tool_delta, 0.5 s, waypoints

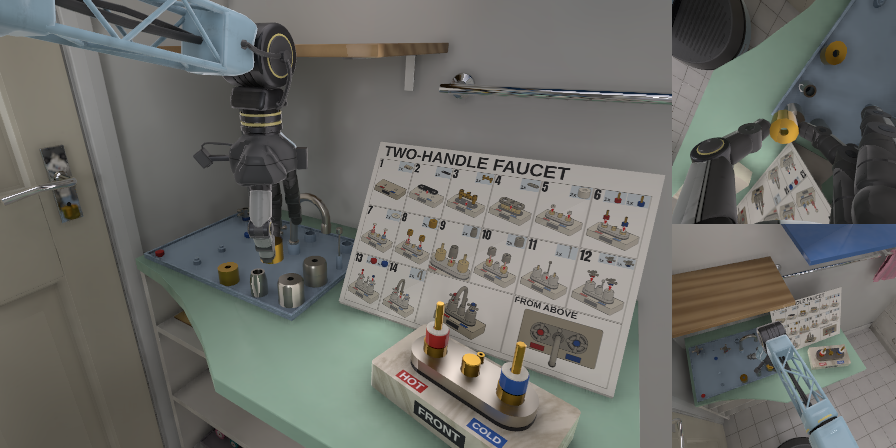R -110 290 601, -1 100 0, 3 0 100, 33, tips 0 -29 176, 30 107 171, 0 27 178, -30 101 175. Camera 1250, 0 40 92, 100 1 0

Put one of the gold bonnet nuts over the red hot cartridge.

R347393465500500464485t500513496i500500500m500480493r500506496
